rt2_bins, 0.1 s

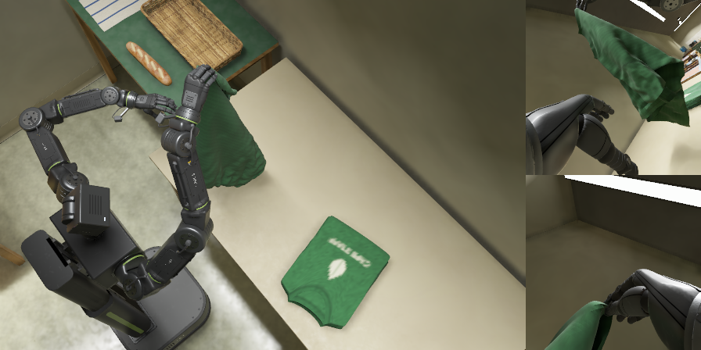R 545 -28 860, 86 44 -26, 23 13 97, 0, tips 11 36 105, 19 43 106, 3 42 106, -11 38 103, -23 40 92. L 488 251 323, 42 -56 -71, -48 53 -70, 80, tips 13 7 104, 18 -85 105, 3 -86 105, -10 -86 102, -24 -86 87. Base. Camera 181 -775 2030, 23 33 -92, 77 -64 -4

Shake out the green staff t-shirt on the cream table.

0 127 128 127 128 128 135 255 128 128 128 128 128 128 128 128 128 128 128 128 128 128 128 129 128 130 122 135 127 25 128 125 128 128 129 128 128 130 128 128 130 128 128 131 129 128 128 128
